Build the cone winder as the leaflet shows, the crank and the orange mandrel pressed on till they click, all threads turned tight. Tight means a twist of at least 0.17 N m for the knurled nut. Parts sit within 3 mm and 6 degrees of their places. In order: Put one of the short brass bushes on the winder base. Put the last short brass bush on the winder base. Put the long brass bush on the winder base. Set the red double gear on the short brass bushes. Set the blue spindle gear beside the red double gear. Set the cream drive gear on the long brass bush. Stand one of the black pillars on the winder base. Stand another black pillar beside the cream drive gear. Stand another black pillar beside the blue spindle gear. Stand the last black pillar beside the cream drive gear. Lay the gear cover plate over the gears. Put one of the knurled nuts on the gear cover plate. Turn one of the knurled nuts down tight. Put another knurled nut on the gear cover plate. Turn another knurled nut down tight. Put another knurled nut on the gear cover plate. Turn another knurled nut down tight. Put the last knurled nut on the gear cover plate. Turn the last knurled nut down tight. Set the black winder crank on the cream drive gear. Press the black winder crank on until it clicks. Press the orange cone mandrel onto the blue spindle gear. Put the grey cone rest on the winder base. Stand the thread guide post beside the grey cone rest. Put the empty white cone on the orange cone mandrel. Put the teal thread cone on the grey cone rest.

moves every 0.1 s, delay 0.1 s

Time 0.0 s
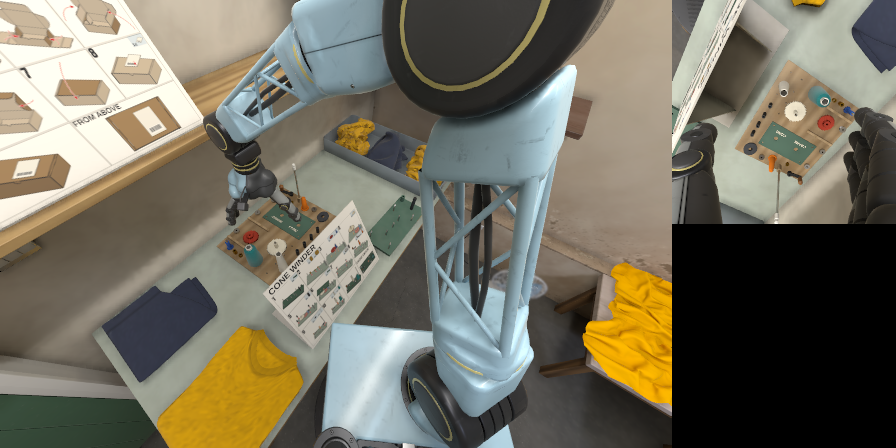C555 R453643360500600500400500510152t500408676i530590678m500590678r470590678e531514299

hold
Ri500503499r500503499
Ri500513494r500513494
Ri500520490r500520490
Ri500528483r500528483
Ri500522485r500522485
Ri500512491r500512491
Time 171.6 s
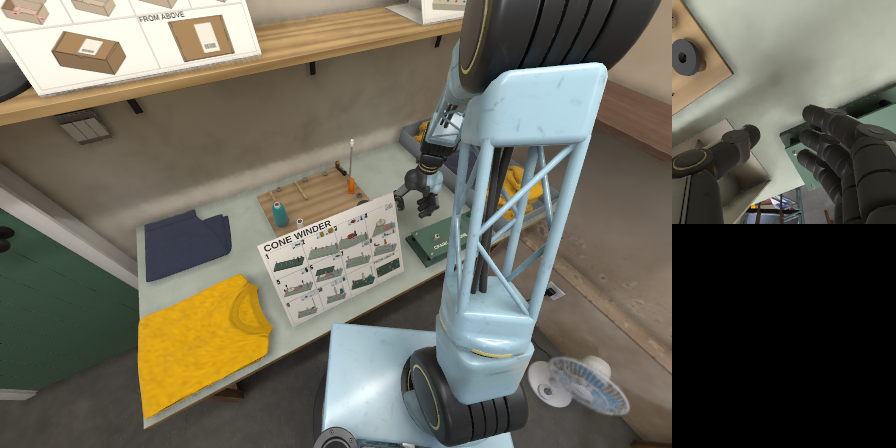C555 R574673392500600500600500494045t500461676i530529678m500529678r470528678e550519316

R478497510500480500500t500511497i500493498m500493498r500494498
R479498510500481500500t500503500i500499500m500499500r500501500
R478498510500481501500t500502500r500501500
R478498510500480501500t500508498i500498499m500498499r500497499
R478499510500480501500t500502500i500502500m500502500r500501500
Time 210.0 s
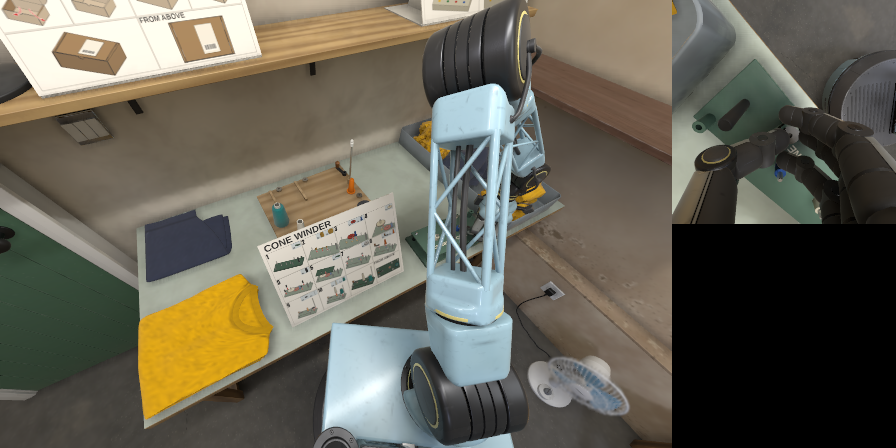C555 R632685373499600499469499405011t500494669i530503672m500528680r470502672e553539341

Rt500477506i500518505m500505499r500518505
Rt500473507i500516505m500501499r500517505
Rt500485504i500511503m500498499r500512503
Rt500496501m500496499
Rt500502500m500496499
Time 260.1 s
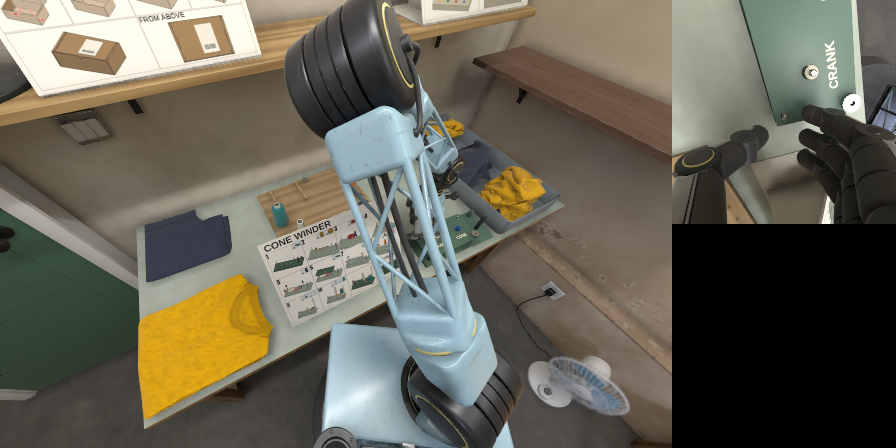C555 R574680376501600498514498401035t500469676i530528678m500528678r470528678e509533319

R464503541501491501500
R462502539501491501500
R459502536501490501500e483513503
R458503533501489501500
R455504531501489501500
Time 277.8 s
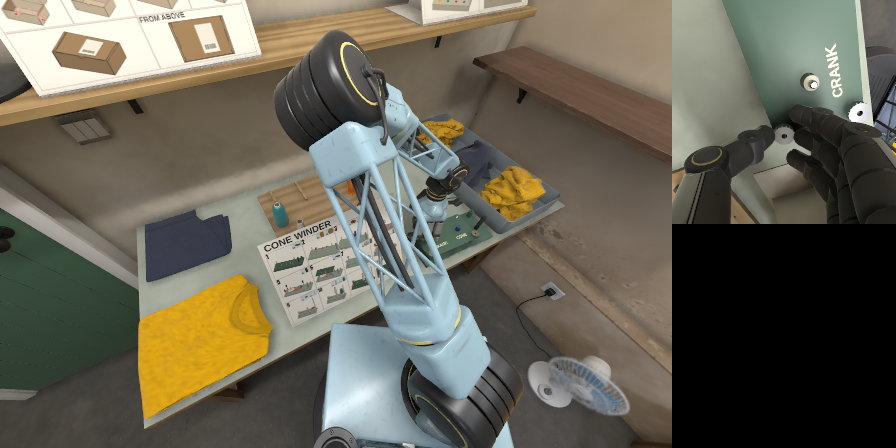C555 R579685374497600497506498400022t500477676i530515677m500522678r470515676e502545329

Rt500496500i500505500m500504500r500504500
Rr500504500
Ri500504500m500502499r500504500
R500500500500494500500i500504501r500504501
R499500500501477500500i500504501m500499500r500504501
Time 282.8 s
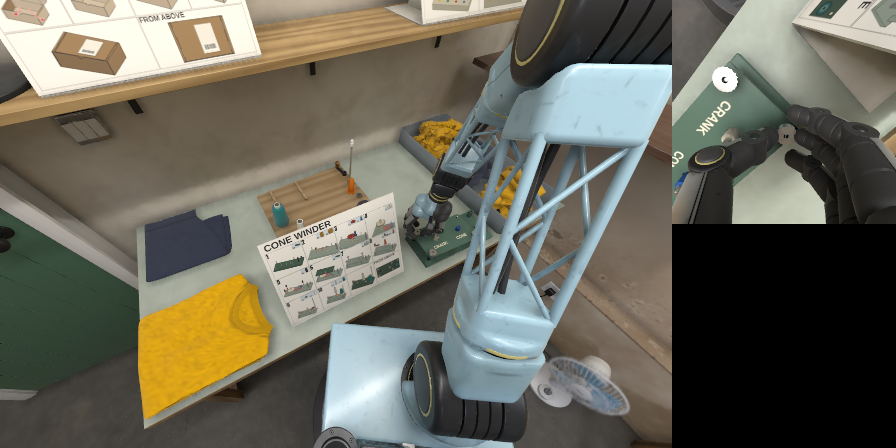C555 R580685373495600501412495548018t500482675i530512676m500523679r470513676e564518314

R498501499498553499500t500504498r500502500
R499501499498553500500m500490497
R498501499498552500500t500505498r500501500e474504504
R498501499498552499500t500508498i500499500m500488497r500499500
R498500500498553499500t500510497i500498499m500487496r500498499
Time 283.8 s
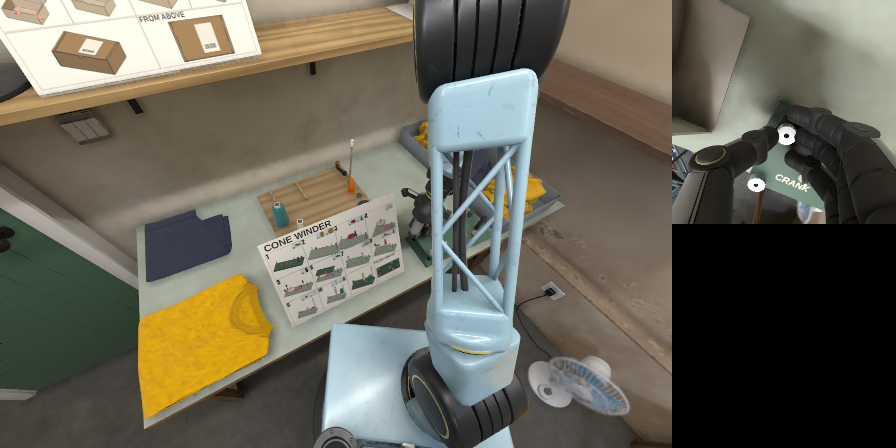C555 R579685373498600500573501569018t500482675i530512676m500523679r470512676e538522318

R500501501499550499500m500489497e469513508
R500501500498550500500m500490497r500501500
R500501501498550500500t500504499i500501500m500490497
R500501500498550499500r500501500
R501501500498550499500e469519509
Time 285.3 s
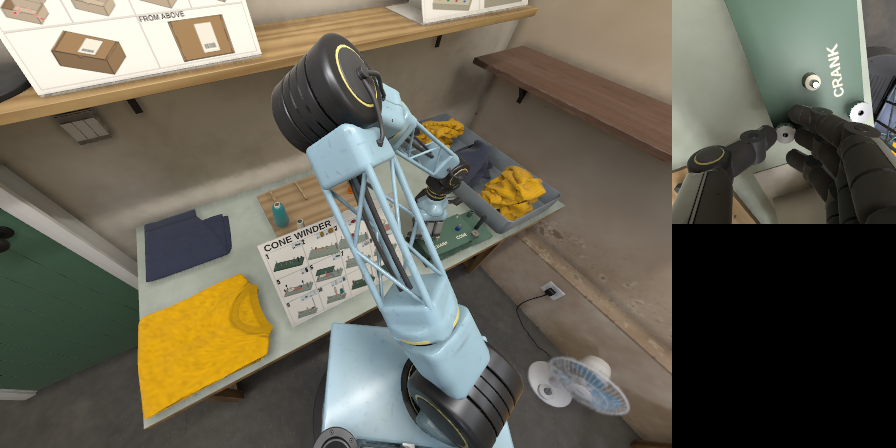C555 R579684374497600498506498400020t500479676i530514677m500523679r470514677e502545329

Rt500499500i500503500
Rt500495500i500505500m500504500r500505500
R501500500t500493500i500507501r500507501
Rt500495499i500507501m500502499r500507501
Rm500499499r500505501
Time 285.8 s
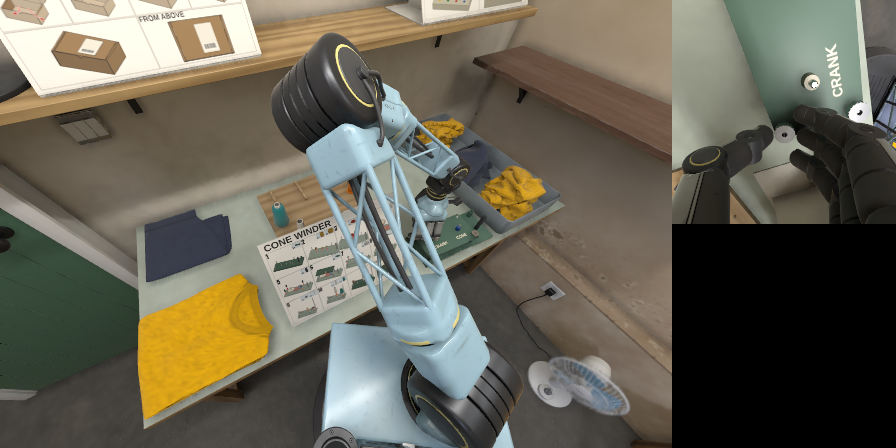C555 R579684374497600498506498400029t500474676i530520677m500526679r470520677e501545329

R500500500500493500500i500503501
R500500499501475500500t500501500m500499500
R500499499501460501500r500501500e518482493
R500498499502453501500
R499498500502451501500
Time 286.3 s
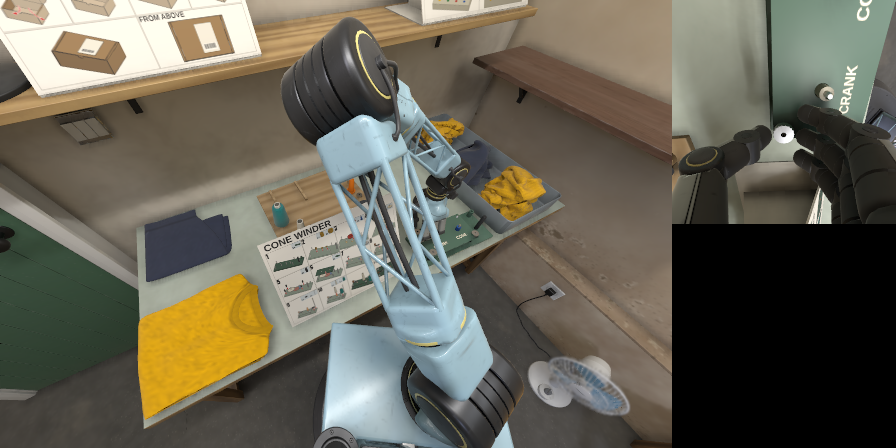C555 R579684374498600497544499410028t500473676i530524678m500525678r470524678e506541327

R499498499502450500500e524480491
R500498499501450500500
R499499499501450500500
R500499499502451501500
R500499499502451501500e528484491
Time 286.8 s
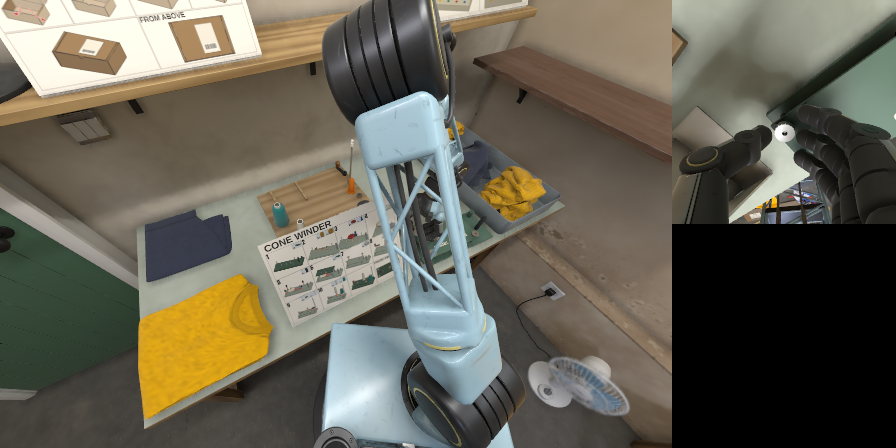C555 R579684373499600499598501479028t500474676i530524678m500525678r470524678e519531323

R500499499501450501500
R500499499501449501500
R501499499502448501500
R501500499502448501500e527490493
R500500500502448501500
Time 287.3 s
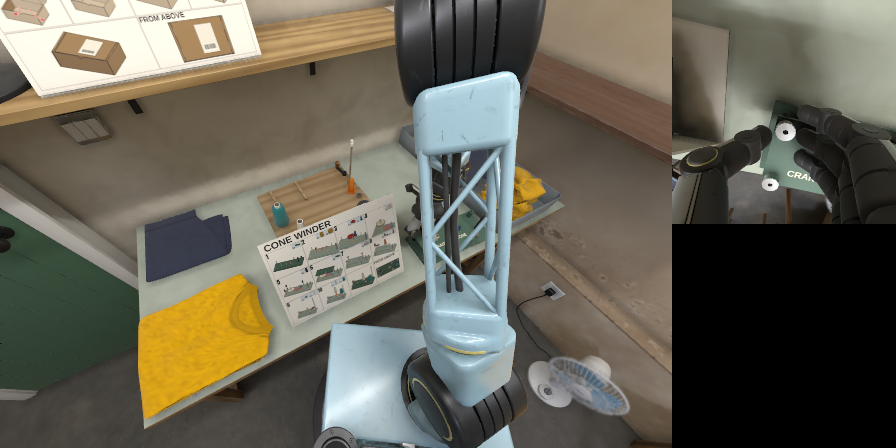C555 R579683373498600501576501565028t500474676i530524678m500525678r470524678e534523318

R500500500502449501500
R501499500502449501500
R501500500501448500500
R501500501502448500500
R501500500502449501500e522496497
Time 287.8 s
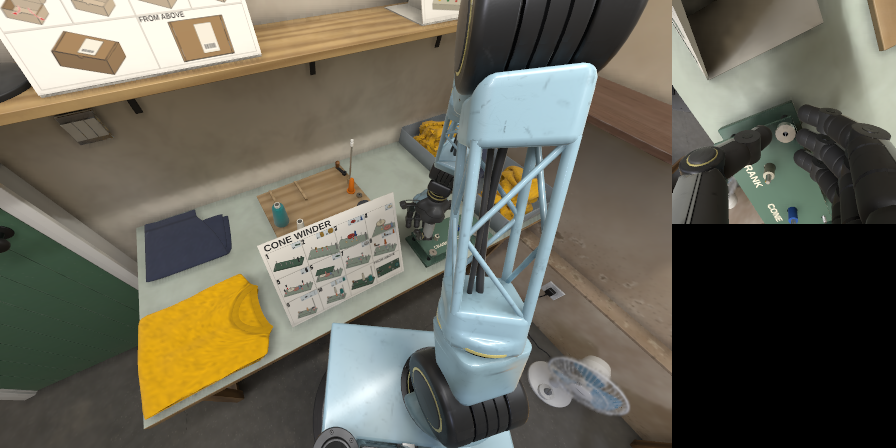C555 R579683373497600501492499600028t500474676i530524678m500525678r470524678e548519315

R501499499501449501500
R500500501501448501500
R501501501502448501500
R501501500502449501500
R500501500502449501500
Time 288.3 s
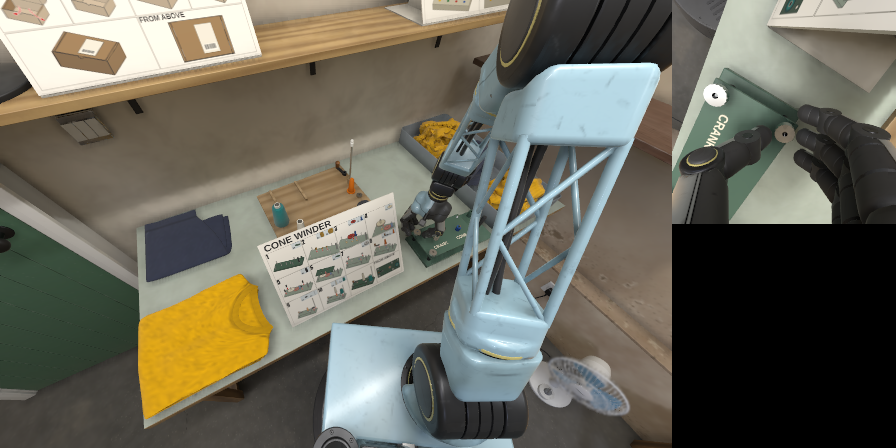C555 R580684373496600500415496553028t500474676i530524678m500525678r470524678e559518314

R500501501502448501500e517501499
R501502501502447501500
R499501500501446501500
R499501500502446500500
R500501501502446501500t500503500i500497500m500497500r500498500
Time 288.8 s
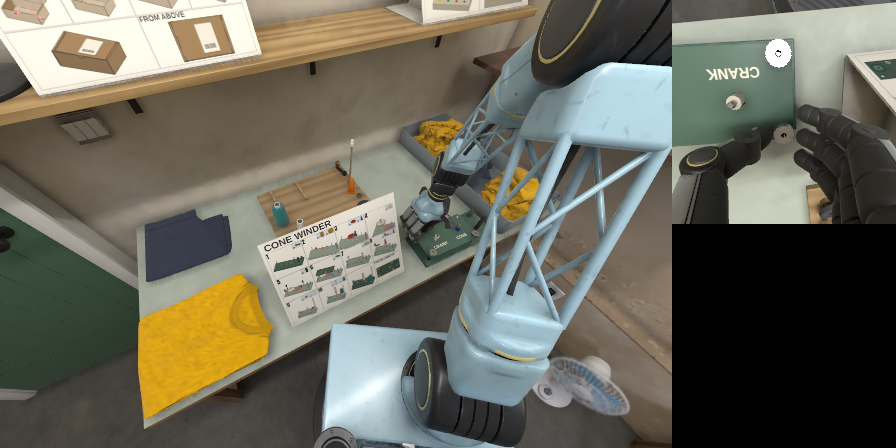C555 R579684373495600498408495460028t500474676i530524678m500525678r470524678e569518313

R500502501502446501500t500505500i500495500m500495500r500496500
R501501502502454501500i500495500
R500500501501474500500t500505500i500495500m500495500r500496500
Rt500499500m500499500r500496500
R500501500500499500500t500508497i500496498m500494498r500497499
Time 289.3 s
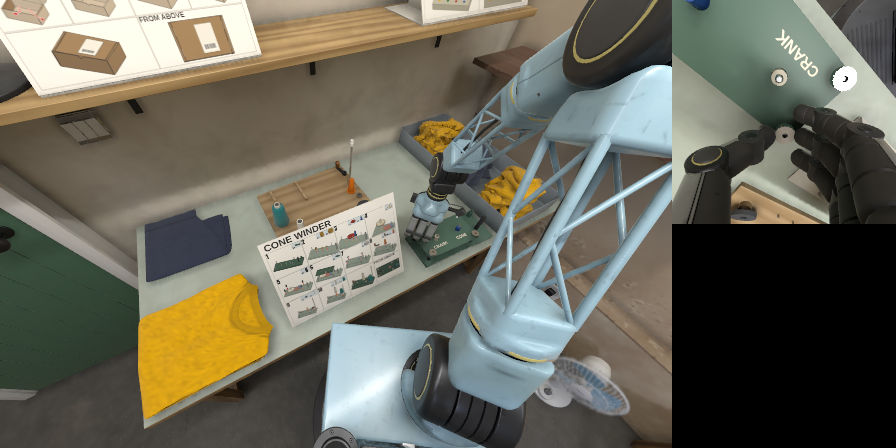C555 R579685374496600498458496410021t500478676i530518678m500522679r470520678e578519312

Rt500518492i500492496m500489496r500493497
Rt500524489i500490495m500486494r500490496
R500500500500509500500t500520491i500493497m500486495r500493497e494499501
R500500498499529500500t500517493i500495499m500484495r500495499
R499501497498546500500t500510497i500499501r500499501
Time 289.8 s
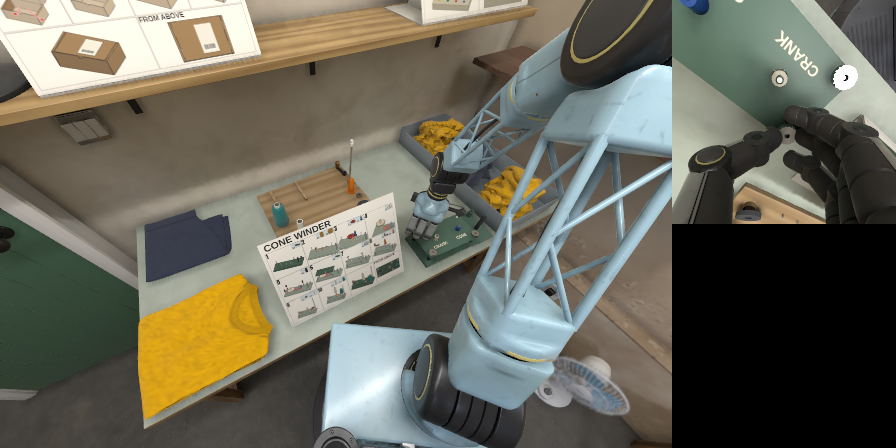C555 R580684374496600498450496414010t500489671i530508674m500522678r470510674e578519312

R500503498498554499500t500506499m500488497r500500501
R500503498498555499500t500504499i500502501m500490497r500502501
R500504498498556500500t500501500i500503501m500492498r500503501e478501506
R500504498497556500500t500497502i500505502m500495499r500506502e478502507
R499504498497555500500t500494503i500506502m500496499r500506502e479502506
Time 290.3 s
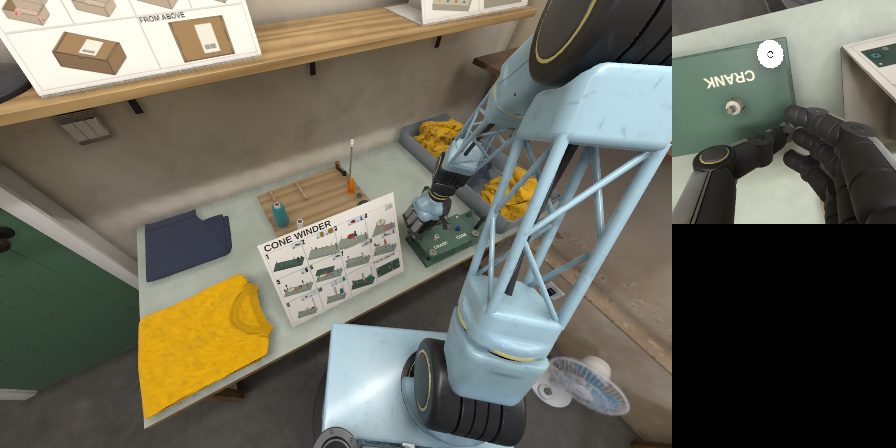C555 R580684374495600500401495491006t500491671i530509675m500520678r470511675e568518313

R499504498497555500500t500493503i500505502m500497499r500505501
R499504498498555499500t500492503i500504501r500504501
R500504498498554499500t500493503i500502501r500502501
R500504498498553499500t500495503m500496499r500500501
R500504498498553500500t500497502i500498500r500498500e477504507
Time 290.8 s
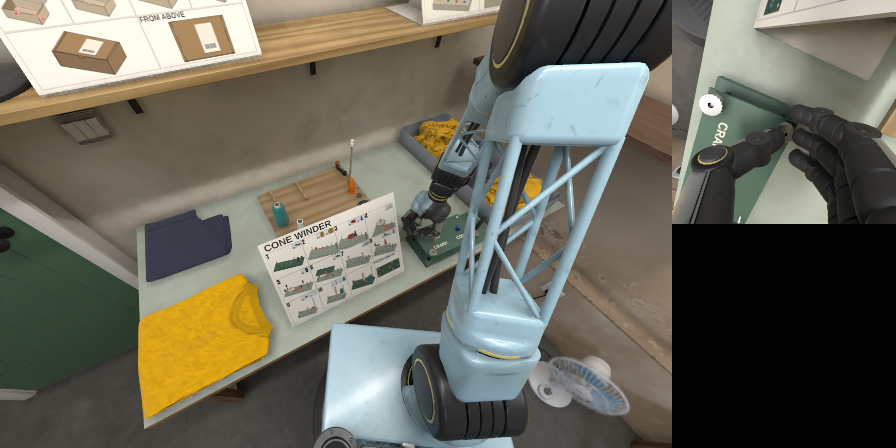C555 R580684373496600501436497577008t500489671i530516677m500520678r470518678e558518314

R500504498498553500500t500494503i500499500m500497499r500499499e475505507
R499504498498553500500t500495503i500499500m500496499r500499499
R499504498498553499500
R499504498498553499500t500496503i500499500
R498504499498553499500
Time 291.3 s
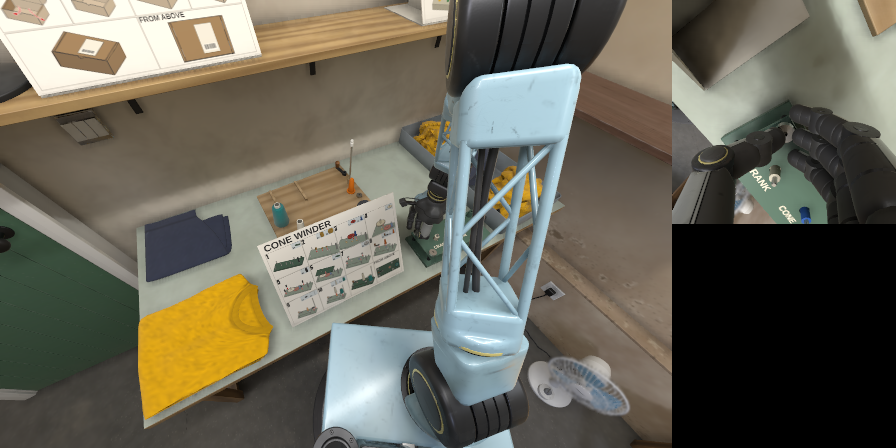C555 R579684373497600501524499597007t500489672i530515677m500520678r470516677e545520317

R499504499498553499500e469511509
R498504499498553499500e468512509
R498504499498552499500t500495502i500501500e469513509
R499504499498551500500t500494503r500501501e470515509
R499504500498550499500t500493503m500497499e469516510
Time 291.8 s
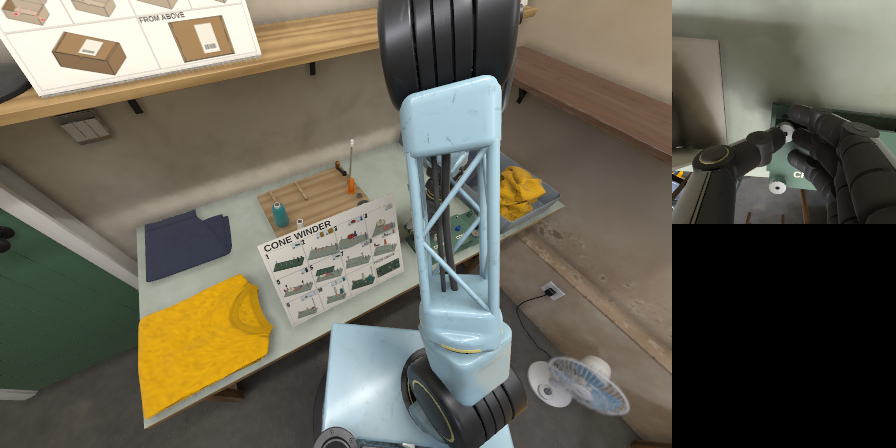C555 R579684374498600500592501538007t500489672i530514677m500520678r470516677e531525320

R498504500498550499500e469517510
R498504500498551499500e469518510
R499504500498551499500i500501500m500498500e470520510
R499504501498550499500e471522511
R499504501498550499500e471523511
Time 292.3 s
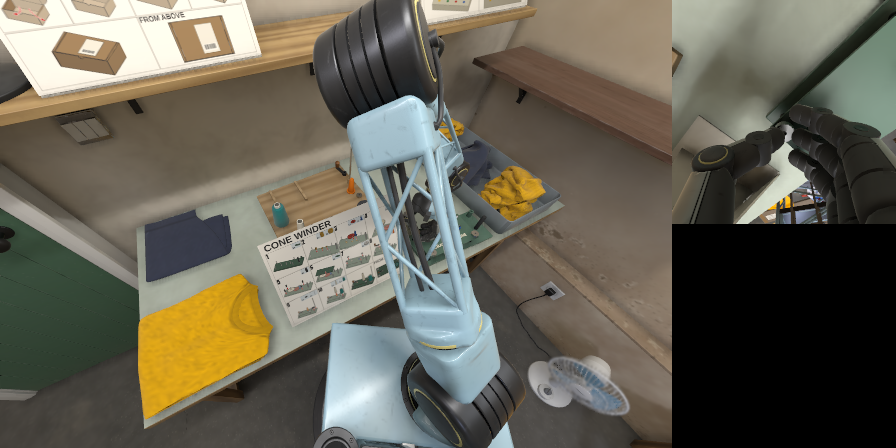C555 R579684374498600498588501452008t500488672i530515677m500519678r470517678e516533324

R500505501498551499500m500497499e472524511
R500505501498550499500e474524511
R500505501498549499500i500499500e476525511
R501504501499542499500t500497502m500499500e480522509
R500503501499524500500t500499500i500500501m500500501
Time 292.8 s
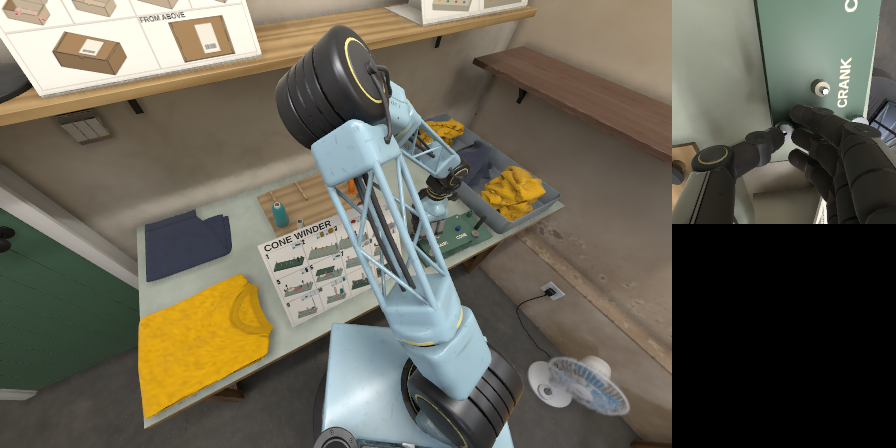C555 R579684374497600498519498402007t500489672i530515677m500519678r470517678e503543328

R501502500t500499500i500501500m500501500r500501500
Ri500502500
Rt500498501m500501500r500502500
R500502500500501499500t500497501i500502500m500502500r500502500
Rt500494501i500505500m500505500r500505500
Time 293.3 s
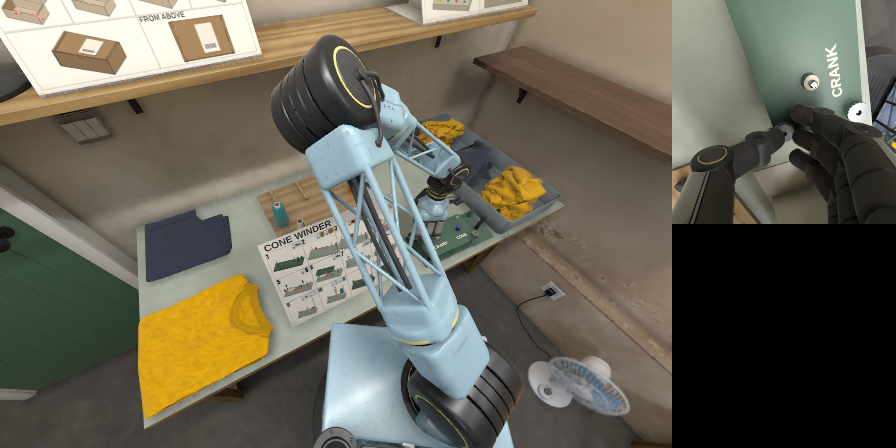C555 R579684374496600498506498400008t500489671i530517678m500520678r470519678e501546329

Rt500486503i500507500m500507500r500505500
Rt500482504m500504500
Rt500480505m500501500r500503500
R500501501t500486504i500502500m500499500
R500499500500488500500t500497501r500501500
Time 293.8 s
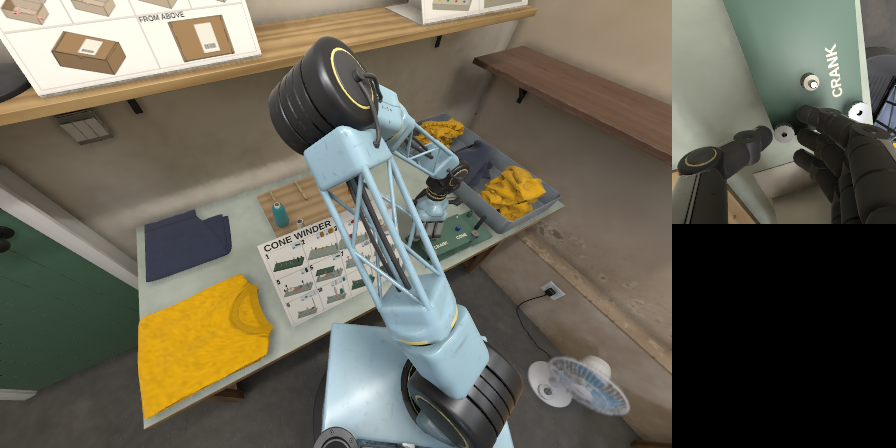C555 R579684374497600498506498400031t500472675i530523678m500526678r470524678e500546329

R500499499501469501500t500503500
R500499499501456501500e520480492
R499498499502451501500
R498498500502450501500
R500498499502450501500e524479491
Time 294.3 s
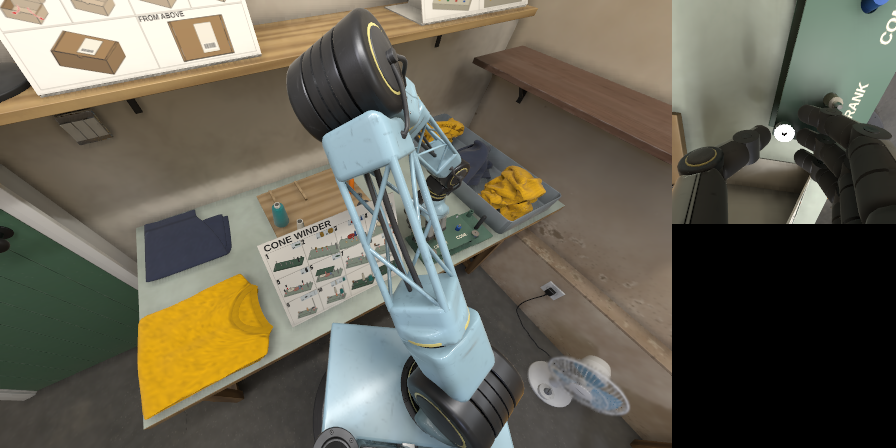C555 R579684374498600498564500424030t500472676i530524678m500525678r470525678e508539326

R500499499502450500500
R499500499501450500500
R500500499501450501500
R501500500502450501500
R500499499502451501500e528485492
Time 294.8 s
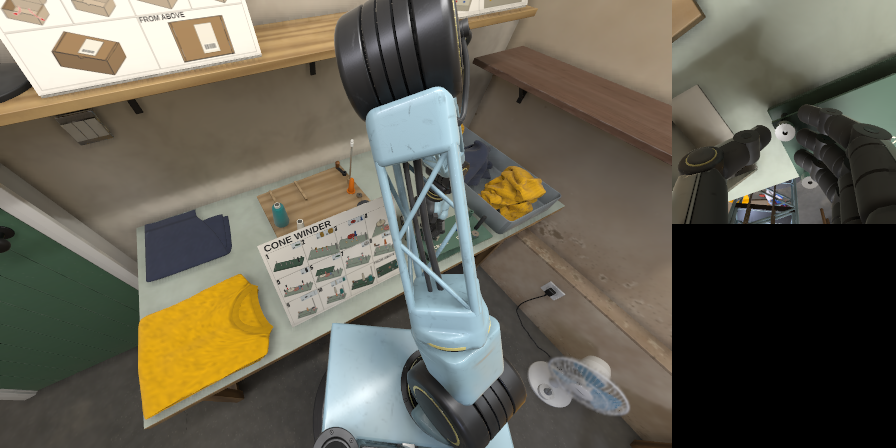C555 R579684373498600499600502504029t500473676i530524678m500525678r470525678e522529322

R500499499502451501500
R500501500502450501500
R501501500502450501500
R501501499502450500500e524493495
R500501499502450500500
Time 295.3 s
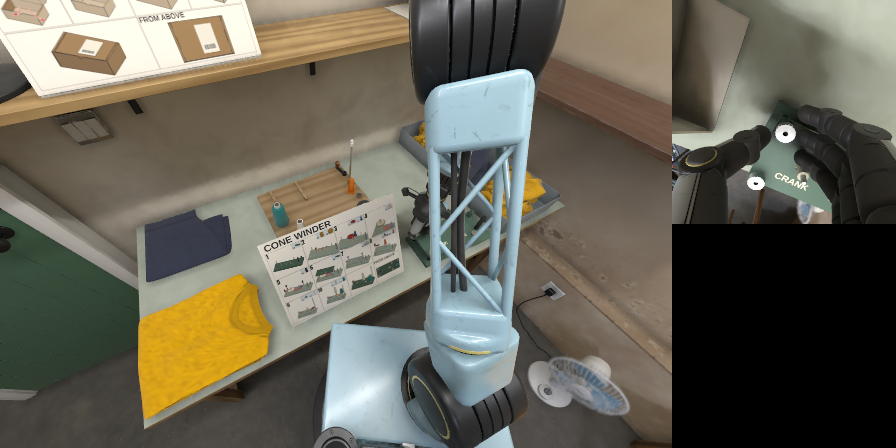C555 R579684373498600501559501581029t500473676i530524678m500525678r470525678e537523318

R500501500501450501500
R502501500501450501500
R501502500501450501500m500499500
R500501500502450501500t500504500i500497500m500496500r500496500
R501501500502449501500t500505500i500496500m500494500r500495500e522497497
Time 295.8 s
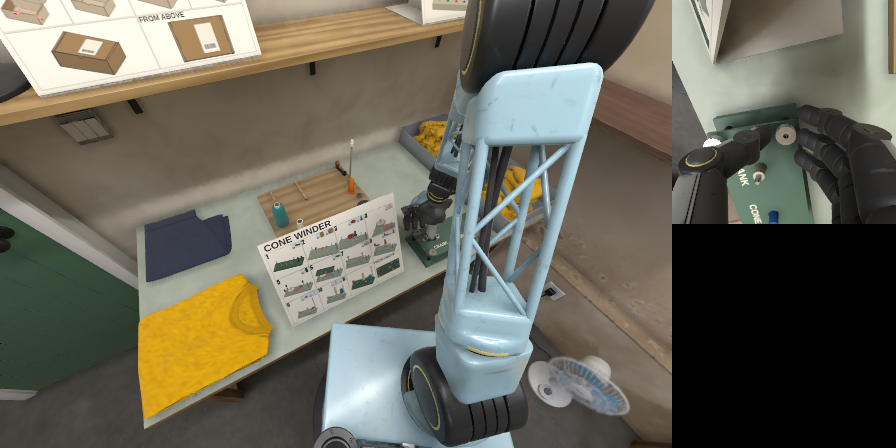C555 R579685373497600500472499596029t500473676i530524678m500525678r470525678e550520316

R502501499501461501500
R501501499501481500500t500505500i500496500m500499499r500495500
R500500500500496500500t500504500i500496500
R500500499t500506498i500498499m500493498r500497499
Rt500513494i500495498m500488497r500494497
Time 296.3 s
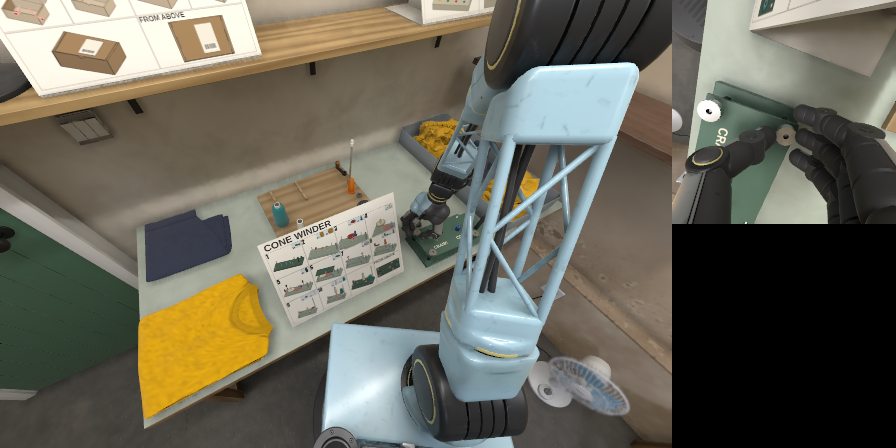C555 R579685373496600500433497574021t500479676i530518678m500523678r470518678e557519316

R500500499500514500500t500517492i500494497m500487496r500493497
R499500499499534500500t500515494
R498500500498548499500t500515494i500495499m500484495r500495499
R498500500498553499500t500515494i500496499m500482494r500496499e473504505
R499500501499553499500t500514494
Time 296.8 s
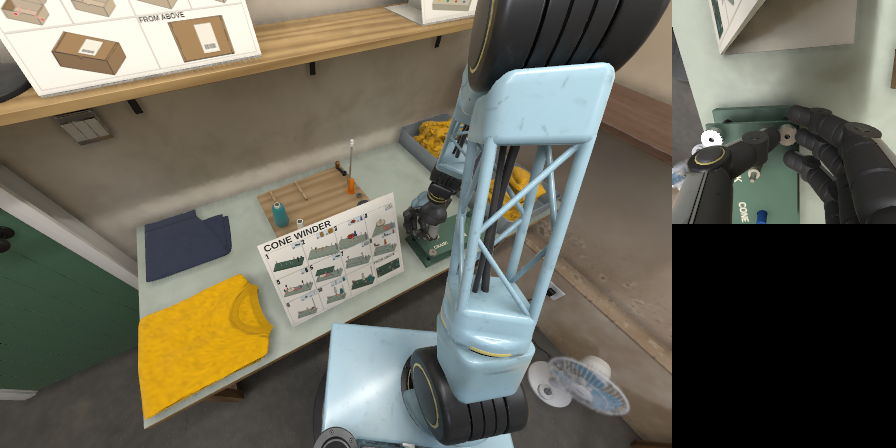C555 R579685373496600500477499597016t500484674i530512675m500523679r470510675e552519316

R499501501499551499500t500512496i500498500
R499502501498550499500t500508497i500501501m500483495r500501501e472508506
R499502501498551499500t500503500i500503502m500486496r500504502
R500502501499551499500t500499501i500505502m500489497r500505502
R500502501499550499500t500496502i500506502m500491498r500506502e471511508
